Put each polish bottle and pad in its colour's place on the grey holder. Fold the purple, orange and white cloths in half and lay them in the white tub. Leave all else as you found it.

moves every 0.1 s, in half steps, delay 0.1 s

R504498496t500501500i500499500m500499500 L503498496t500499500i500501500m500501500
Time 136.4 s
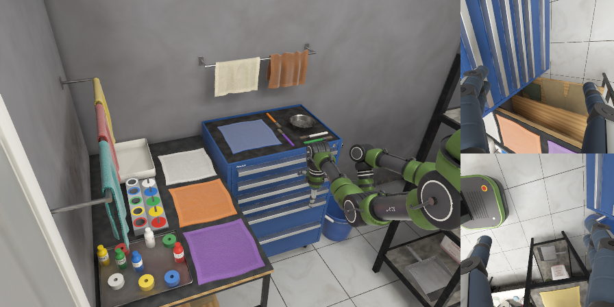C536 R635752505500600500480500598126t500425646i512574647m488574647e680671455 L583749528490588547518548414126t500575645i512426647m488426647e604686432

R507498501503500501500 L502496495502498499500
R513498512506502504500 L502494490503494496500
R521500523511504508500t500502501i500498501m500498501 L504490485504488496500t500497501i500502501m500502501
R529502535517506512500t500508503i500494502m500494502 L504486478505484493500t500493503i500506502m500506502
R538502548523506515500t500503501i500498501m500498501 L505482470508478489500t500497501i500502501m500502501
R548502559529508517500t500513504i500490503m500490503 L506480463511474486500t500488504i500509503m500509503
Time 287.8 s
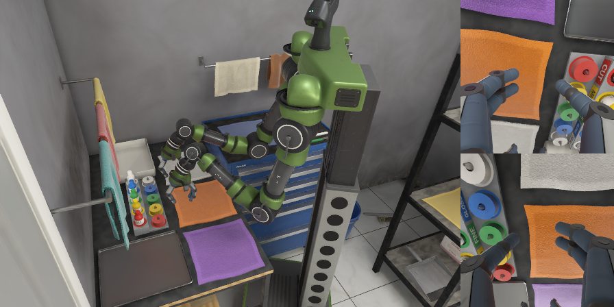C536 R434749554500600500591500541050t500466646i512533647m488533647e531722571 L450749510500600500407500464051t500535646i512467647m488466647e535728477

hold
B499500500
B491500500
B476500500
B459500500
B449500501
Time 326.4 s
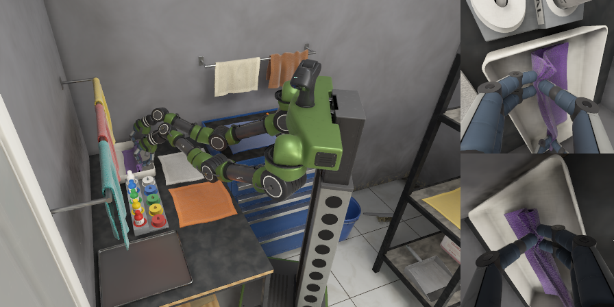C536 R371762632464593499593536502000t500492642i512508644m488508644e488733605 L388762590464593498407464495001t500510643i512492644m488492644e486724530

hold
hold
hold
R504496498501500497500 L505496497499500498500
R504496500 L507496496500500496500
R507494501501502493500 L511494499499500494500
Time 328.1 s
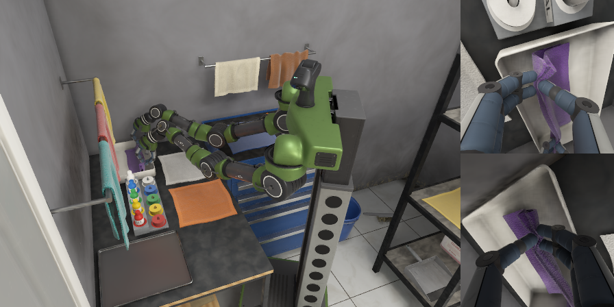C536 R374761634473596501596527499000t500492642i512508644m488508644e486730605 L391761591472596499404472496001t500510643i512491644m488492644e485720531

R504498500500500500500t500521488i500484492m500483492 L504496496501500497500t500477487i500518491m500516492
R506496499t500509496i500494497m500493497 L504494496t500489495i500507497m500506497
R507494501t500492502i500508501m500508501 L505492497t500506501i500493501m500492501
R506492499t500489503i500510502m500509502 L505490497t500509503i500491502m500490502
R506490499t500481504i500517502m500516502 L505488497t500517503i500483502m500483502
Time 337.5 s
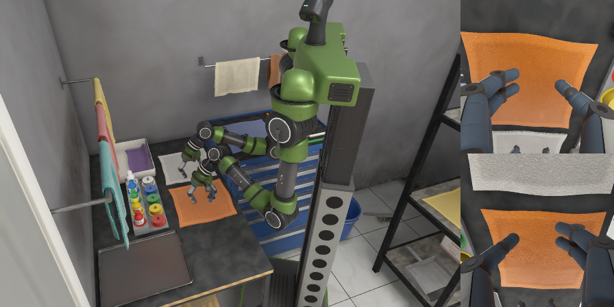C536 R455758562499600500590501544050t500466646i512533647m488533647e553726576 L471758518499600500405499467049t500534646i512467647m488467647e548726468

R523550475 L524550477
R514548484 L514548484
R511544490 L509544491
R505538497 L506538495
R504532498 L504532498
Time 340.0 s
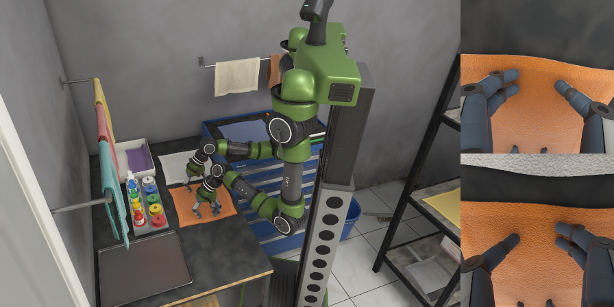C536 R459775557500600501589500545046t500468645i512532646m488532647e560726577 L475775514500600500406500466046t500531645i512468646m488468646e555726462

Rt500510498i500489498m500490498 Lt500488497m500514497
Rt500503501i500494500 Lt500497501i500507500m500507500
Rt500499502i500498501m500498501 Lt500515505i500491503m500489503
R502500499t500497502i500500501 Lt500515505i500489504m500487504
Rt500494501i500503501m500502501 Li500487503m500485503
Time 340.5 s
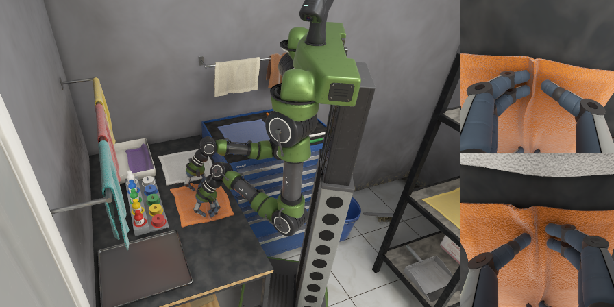C536 R459775558500600501589500545020t500483643i512520645m488520645e560726577 L475775514500600500406500466017t500516642i512481644m488483644e555726462

Rt500491502i500506501m500505501 Lt500507502i500489503m500488503
Rt500491502i500507501m500507501 Li500489502m500489502
Rt500492502i500507502 Lt500504501i500490502
Rt500494501i500507501m500507501 Li500490502
Rt500495501i500506502m500506502
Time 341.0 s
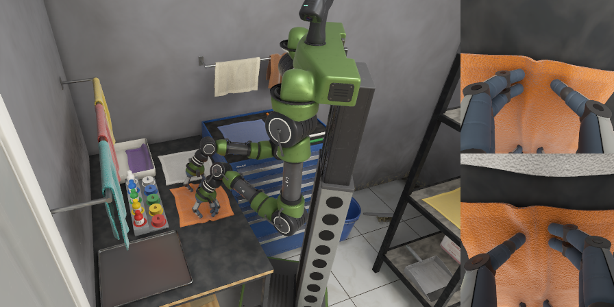C536 R459775557500600501589500545032t500474645i512524646m488524646e560726577 L474775514500600500406500466037t500528646i512474646m488473647e555726462

Rt500495501i500506502m500506502 Lm500492501
Rt500502499i500499500m500500501 Lt500497499i500501500m500501500
Rt500509498i500494499m500494499 Lt500491498i500506499m500507499
Rt500515495i500490497m500490497 Lt500485495i500511497m500512497
Rt500515496i500489497m500489497 Lt500485495i500512497m500513497
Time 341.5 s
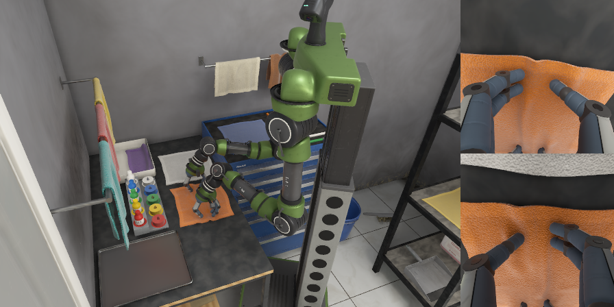C536 R459775557500600501589500545032t500476645i512524646m488525646e560726576 L475775514500600500406500466032t500524645i512475646m488474646e555726462

Rt500508498i500492498m500492498 Lt500491498m500510498
Rt500501501i500497500m500497500 Lt500499501i500505500m500504500
Rt500498502i500500501 Li500502501
Rt500496502i500502501m500501501 Lt500505502i500499501m500499501
Rt500493502i500504501m500503501 Lt500508502i500496501m500496501
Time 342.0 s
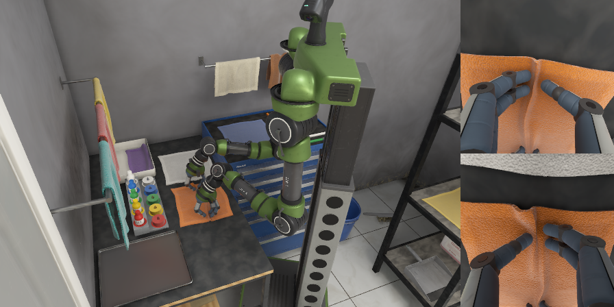C536 R459775557500600501589500545015t500485643i512517645m488518645e560726577 L475775514500600500406500466014t500514642i512483645m488483645e555726461

Rt500492503i500506502m500505502 Lt500509503i500494502m500494502
Rt500492502i500506502m500505502 Lt500508503i500494502
Rt500493502i500506502m500506502 Lt500507502i500493502m500494502
Rt500496502i500504502m500503502 Lt500505502i500495502m500496502
Rt500497501m500503501 Li500495502m500496502
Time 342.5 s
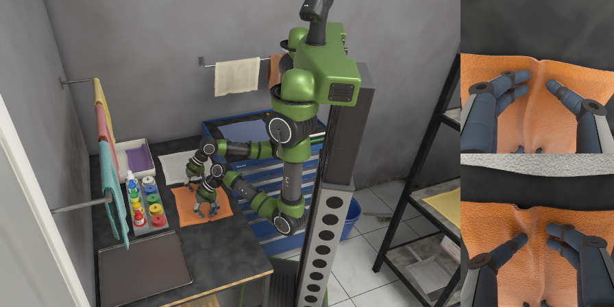C536 R459775557500600501589500545026t500478645i512521646m488520646e560726577 L474775514500600500406500466024t500522645i512481646m488480646e555726462

Rt500502501i500498501m500498501 Lt500499501i500501501m500501501
Rt500505500i500496500m500495500 Lt500496501i500503501m500504501
Ri500495500 Lt500495500i500504500m500504500
Rt500506500i500494500m500494500 Lt500494500i500505500m500505500
Rt500506500i500494500m500494500 Lt500493499i500505500m500506500
Rt500506499i500494499m500493499 Lt500493500i500505500
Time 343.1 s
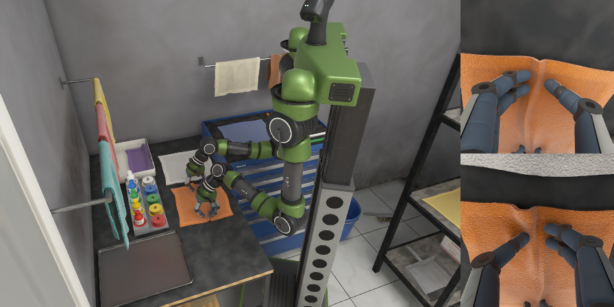C536 R459775557500600501589500545019t500481646i512517647m488518647e560726576 L475775514500600500406500466018t500518646i512483647m488482647e555726462

Rt500507499i500493499m500492499 Lt500494500i500506500m500506500
Rt500507499i500494499m500497499 Lt500494499i500506499m500502499
Ri500495500 Lt500493499i500507499
Rt500505500i500495500 Lt500493499i500502499
Rt500505500i500495500
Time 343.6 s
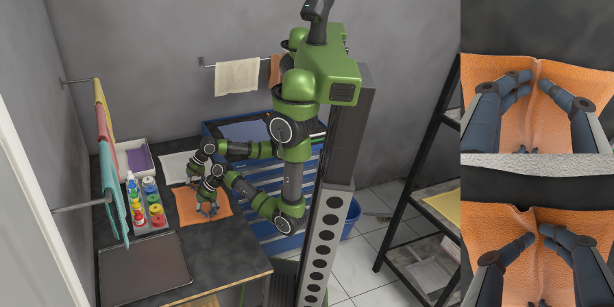C536 R459775558500600501589500545008t500489646i512511647m488517647e560726577 L475775514500600500406500466008t500510646i512485648m488484647e555726462

Rt500506499i500494499 Lt500495500
Rt500502499i500493499 Lt500495500
Rt500508496i500492497m500492497 Lt500494500i500502500m500501500
Rt500520489i500483492m500483493 Lt500488493i500511496m500511496
Rt500530481i500475486m500475488 Lt500477485i500522491m500521492
Rt500530480i500474485m500475488 Lt500470477i500529486m500528487
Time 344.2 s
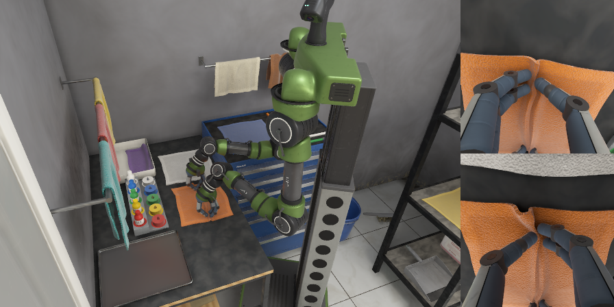C536 R459775557500600501589500545001t500493645i512509647m488513646e560726577 L475775514500600500406500466003t500504646i512484647m488484647e555726462

hold
Lt500471479
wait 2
R502498499 L502498499
R502492499 L502492499
R502482499 L502484499
R503474501m500479489 L502474499
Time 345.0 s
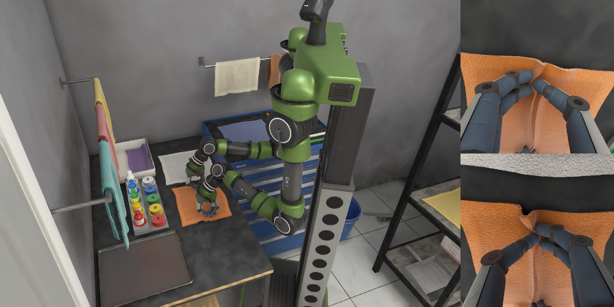C536 R459774557500600501589500545000t500494644i512508646m488510645e560726577 L475774514500600500406500466000t500502644i512486646m488487646e555726461

R503462501 L502462499
R503454501 L502454499
R502446499 L502448499
R502442499 L500442500
R500438500 L501438502
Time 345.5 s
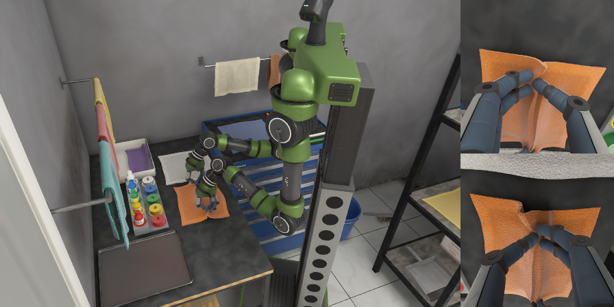C536 R459766557500600501589500545000t500494644i512508646m488510645e559726576 L475766514500600500406500466000t500502644i512487646m488487646e554726462

R500438500 L501436502
R500436500 L503436501
R502436499 L502436499
R503436501 L502436499
R501436502 L500436500
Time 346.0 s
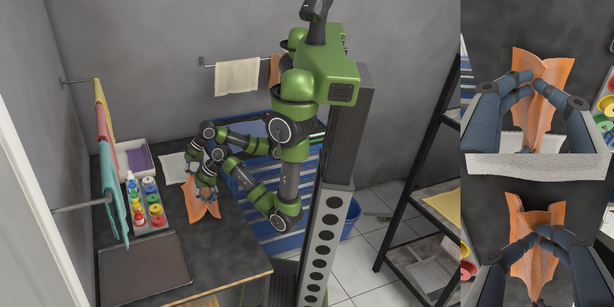C536 R459753557500600501589500545000t500494644i512508646m488510645e556726576 L475753514500600500406500466000t500502644i512487646m488487646e551726464

R496436506 L498438505
R492438511 L492440511498500501500
R488444517498502501500 L488444517
R487450518497502504500 L488450520497502504500
R487458518 L488456520
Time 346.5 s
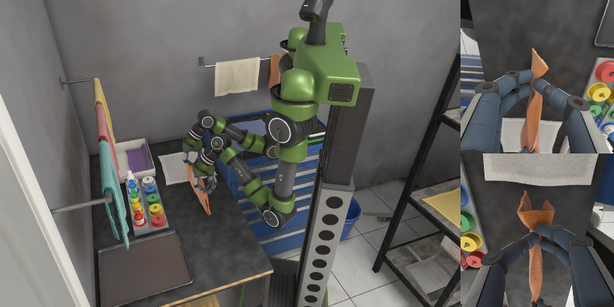C536 R457740559499600500589501545000t500494644i512508646m488510645e549725575 L473740516499600500406499466000t500502644i512487646m488487646e546726470

R490462516 L490464516
R493470513501502502500 L493470513499502503500
R494476510 L496478509
hold
L498492501
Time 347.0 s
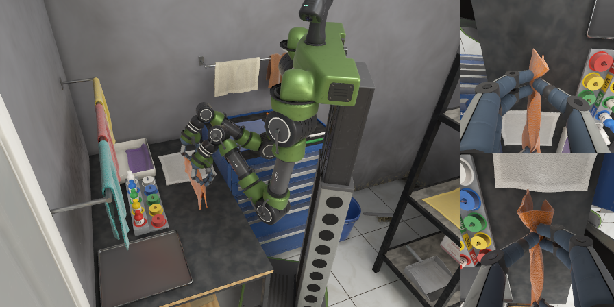C536 R455733562498600500590502544000t500494644i512508646m488510645e545724576 L471733519497600499405497468000t500502644i512487646m488487646e541726475

hold
L502498499
hold
hold
R502498499498500501500
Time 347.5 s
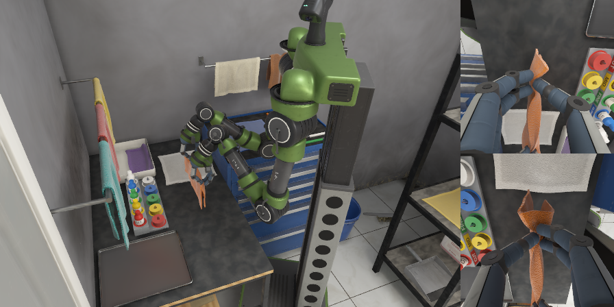C536 R454733562498600500590502544000t500494644i512508646m488510645e544724576 L470733519497600499405497468000t500502644i512487646m488487646e540726476

hold
L503502501
hold
hold
hold
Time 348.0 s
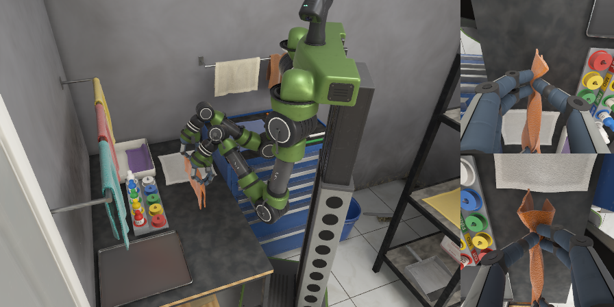C536 R454733562497600499590503544000t500494644i512508646m488510645e544724576 L470733519497600499405497468000t500502644i512487646m488487646e540726475

hold
hold
hold
hold
hold
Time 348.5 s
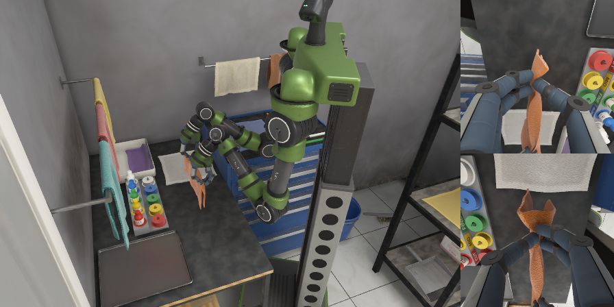C536 R454733562497600499590503544000t500494644i512508646m488510645e544724576 L470733519497600499405497468000t500502644i512487646m488487646e540726475

hold
hold
hold
hold
hold
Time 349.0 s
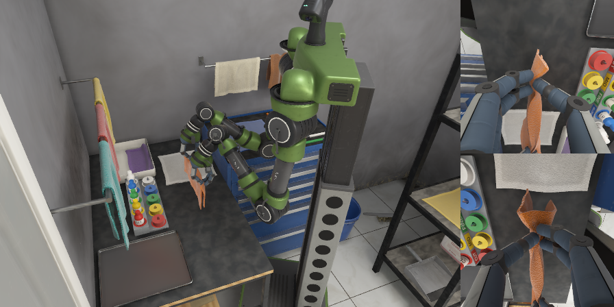C536 R454733562497600499590503544000t500494644i512508646m488510645e544724576 L470733519497600499405497468000t500502644i512487646m488487646e540726475

hold
hold
hold
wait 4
R498498505501500502500 L498498505501500502500
R492498511 L492496511
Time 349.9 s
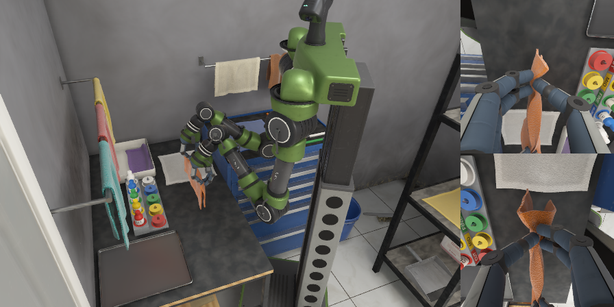C536 R454733562497600499590503544000t500494644i512508646m488510645e544724576 L470733519497600499405497468000t500502644i512487646m488487646e540726475

R485496519499502503500 L485496519499502503500
R479496524499504503500 L479496524499502503500
R473494531498504505500 L473496531498502505500
R468494539498506505500 L468494539499502507500
R463492546499506507500 L463492546499504507500
